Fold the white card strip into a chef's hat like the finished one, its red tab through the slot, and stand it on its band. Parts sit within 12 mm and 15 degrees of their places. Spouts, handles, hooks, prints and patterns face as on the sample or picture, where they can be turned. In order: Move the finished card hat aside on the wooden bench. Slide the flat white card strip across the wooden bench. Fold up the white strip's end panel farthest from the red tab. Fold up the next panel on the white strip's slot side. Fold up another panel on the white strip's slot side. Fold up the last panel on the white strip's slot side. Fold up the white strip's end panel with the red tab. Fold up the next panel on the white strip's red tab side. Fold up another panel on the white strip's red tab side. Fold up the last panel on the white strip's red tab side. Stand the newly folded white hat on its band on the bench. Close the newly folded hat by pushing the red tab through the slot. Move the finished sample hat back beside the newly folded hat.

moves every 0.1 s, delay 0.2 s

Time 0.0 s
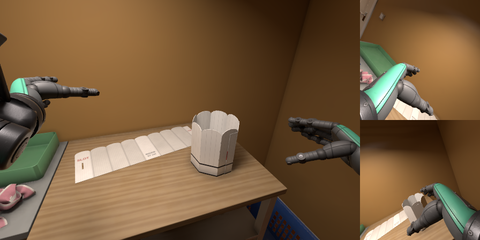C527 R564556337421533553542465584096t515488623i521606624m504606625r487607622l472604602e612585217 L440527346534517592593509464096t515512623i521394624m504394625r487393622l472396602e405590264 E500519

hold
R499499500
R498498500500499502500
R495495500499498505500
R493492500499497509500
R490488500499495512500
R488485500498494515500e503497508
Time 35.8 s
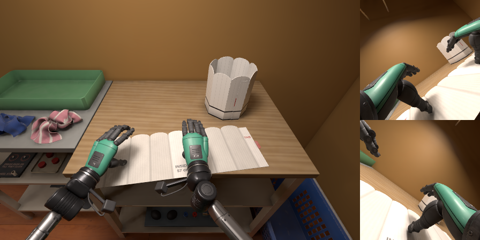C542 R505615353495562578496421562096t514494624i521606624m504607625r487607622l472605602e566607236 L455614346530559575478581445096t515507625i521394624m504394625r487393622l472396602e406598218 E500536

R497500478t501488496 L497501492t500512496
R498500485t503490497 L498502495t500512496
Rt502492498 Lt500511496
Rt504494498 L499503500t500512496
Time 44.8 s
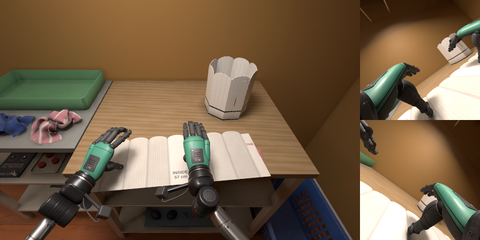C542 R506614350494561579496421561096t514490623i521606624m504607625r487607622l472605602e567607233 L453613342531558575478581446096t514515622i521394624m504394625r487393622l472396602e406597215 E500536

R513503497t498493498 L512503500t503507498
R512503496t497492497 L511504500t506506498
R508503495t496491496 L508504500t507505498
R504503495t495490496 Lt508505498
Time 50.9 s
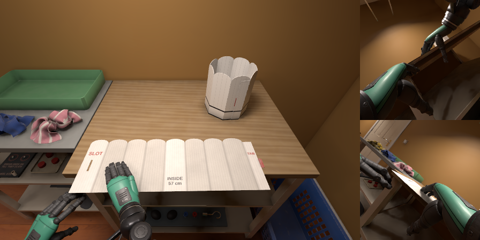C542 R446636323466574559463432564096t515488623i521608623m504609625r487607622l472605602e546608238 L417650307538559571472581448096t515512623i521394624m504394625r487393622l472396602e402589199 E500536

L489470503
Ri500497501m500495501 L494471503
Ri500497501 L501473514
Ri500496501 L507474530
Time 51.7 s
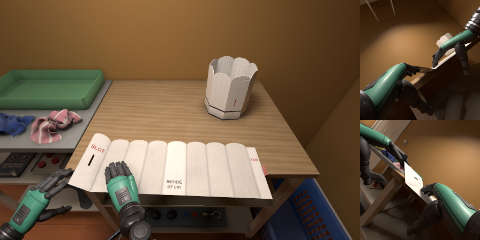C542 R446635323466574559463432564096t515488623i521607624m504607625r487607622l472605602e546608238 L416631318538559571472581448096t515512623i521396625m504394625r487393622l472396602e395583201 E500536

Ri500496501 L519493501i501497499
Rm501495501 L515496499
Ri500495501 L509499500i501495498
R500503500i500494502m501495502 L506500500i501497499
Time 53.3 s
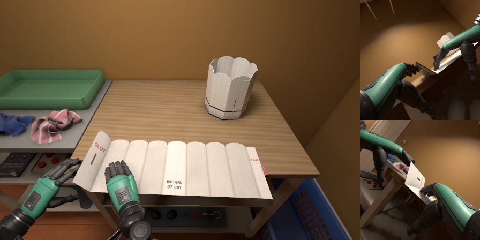C542 R446635323466573559464432564096t515488623i521603625m504605626r487607622l472605602e546608238 L418630322538559572472581448096t515512623i521393624m504394625r487393622l472396602e394584203 E500536

R502474500m500501500 L498522474
R506481500i500508499m499502500 L503529478
R519492500i500512497 L506532484
R534498500i500512497 L506530489
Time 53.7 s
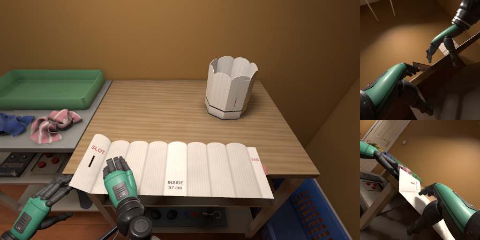C542 R447628323466574558463433564095t515488623i521592627m505604626r487607622l472605602e547608238 L416637311538559572472581448096t515512623i521394624m504394625r487393622l472396602e397583197 E500536

R540505500m500501500 L511521494
R537510501 L518513496
R523515501 L526506499e514507496
R509519500 L531501502e514507495
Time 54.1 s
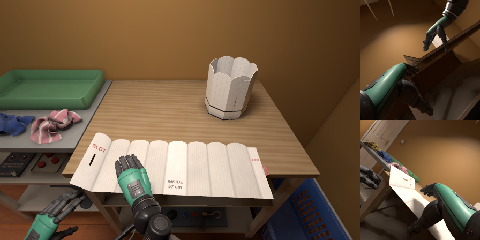C542 R458627323466574558463433564096t515488623i521606624m504606626r487607622l472605602e558608237 L419649306538558572472581448096t515512623i521394624m504394625r487393622l472396602e402588198 E500536

R501518500 L523496506
R500515500 L509493507
R500509500 L501493505
R500504499 L500497502
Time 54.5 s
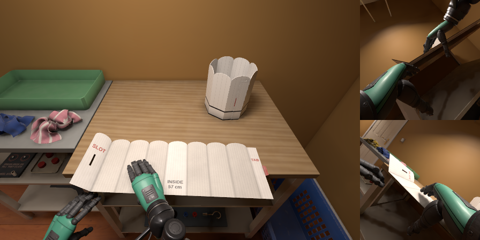C542 R464634323466574558463433564096t515488623i521606624m504606626r487607622l472605602e562608234 L430650307538559572472581448096t515512623i521394624m504394625r487393622l472396602e407591197 E500536

hold
hold
Ri500498501m500497500
Ri500497501
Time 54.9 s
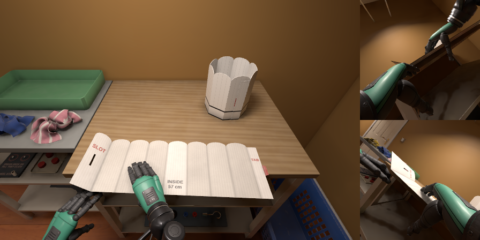C542 R464636323466574559463432564096t515488623i521607624m504609625r487607622l472605602e561608233 L430649308538559572472581448096t515512623i521394624m504394625r487393622l472396602e407591197 E500536

Rm500496500 L500495500
L500485502
Ri500496501m501496501 L501477502
Rm501496501 L500472501
L502472506
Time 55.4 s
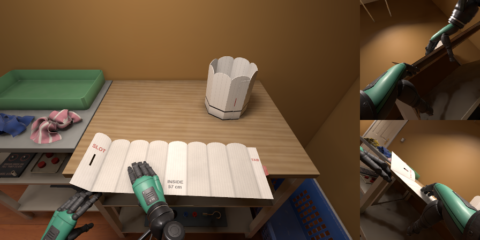C542 R464636323466574559463432564096t515488623i521607624m504608624r487607622l472605602e561608233 L430646308538559571472581448096t515512623i521394624m504394625r487393622l472396602e406589196 E500536

Rm500495501 L506472522
L512475535
Ri501496501 L516478538
Rm501495501 L520482531
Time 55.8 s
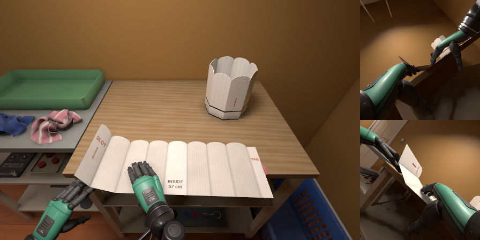C542 R464636323466574559463432564096t515488623i521606624m504607625r487607622l472605602e561608234 L431635313538559571472581448096t515512623i521395624m504394625r487393622l472396602e402586195 E500536

L524486516i500498499
Ri500496502m501496502 L524490504
Ri500494502m500496502 L519495499
Ri500493502 L513498499
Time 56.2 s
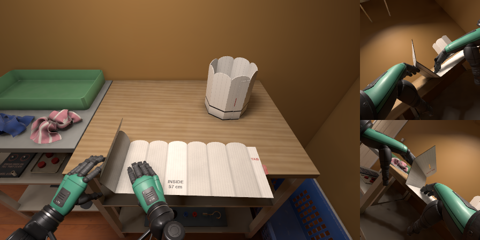C542 R464635323466573559463432564096t515488623i521606624m504606625r487607622l472605602e561608233 L439627325538559571472581448096t515512623i521395624m504394625r487393622l472396602e400589202 E500536

Ri500492502 L508500500i501499500
Ri500492502 L504500500
Ri500491502 L502500500
Ri500490502m500496500 L499500500
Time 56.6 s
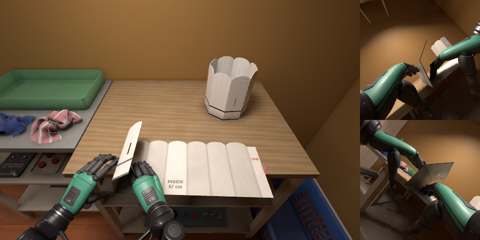C542 R464635323466573559463432564096t515488623i521605624m504606626r487607622l472605602e561608233 L445626325538559572472581448096t515512623i521394624m504394625r487393622l472396602e402590202 E500536

Ri500490503 L494500500
Ri500488503m500497500 L489501500
L487503500
Rm500498500 L486506501i501501500
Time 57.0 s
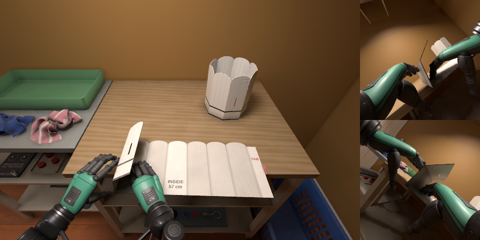C542 R464635323466573559464432564096t515488623i521604624m504605626r487607622l472605602e561608233 L445626325538559572472581448096t515512623i521394624m504394625r487393622l472396602e402590202 E500536

Ri499489502 L486508501
Rm500499500 L487509498i501501500
L488510489i499500500
R501498499 L490512480
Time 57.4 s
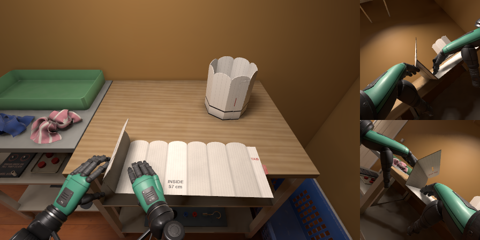C542 R464635323466573559464432563096t515488623i521603625m504605625r487607622l472605602e561608233 L439628325538559572472581448096t515512623i522395624m504394625r487393622l472396602e401589203 E500536

R503483499m501500501 L491515474
R505473499i500490502m500501500 L494520472
R506477499i501502500m500502500e510498504 L499528473
R512487500i501510498 L504534477
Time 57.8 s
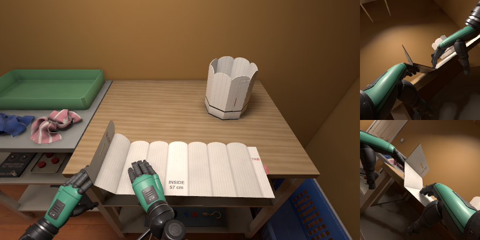C542 R465632323466574558463432564096t515488623i520595626m504604626r487607622l472605602e563608234 L435633317538559572472581448096t515512623i521395624m504394625r487393622l472396602e402587198 E500536

R526496500i500512498 L505532484
R537502500i500509498 L507526491
R539508500 L514518494
R532512501e520495487 L522510496
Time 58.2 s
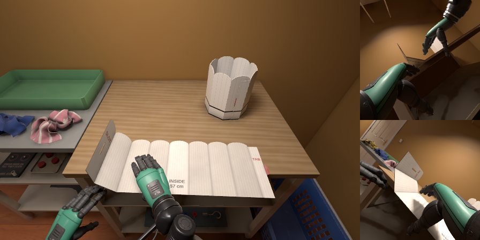C542 R471626323466574558463433564096t515488623i521602625m504606626r487607622l472605602e570607235 L435646308538558572473581448096t515512623i521395624m504394625r487393622l472396602e407590195 E500536

R516516500 L529503499
R504519499 L528498503e515506497
R499517500 L517493506
R499512500 L505493506
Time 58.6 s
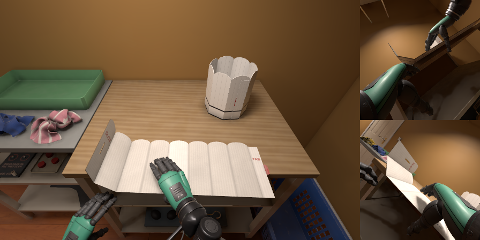C542 R483631323466574558463433564096t515488623i521606624m504606626r487607622l472605602e578605230 L443651306538559572472581448096t515512623i521395624m504394625r487393622l472396602e412593195 E500536

R500506500 L500496503
hold
hold
Rm500498500 L503489501
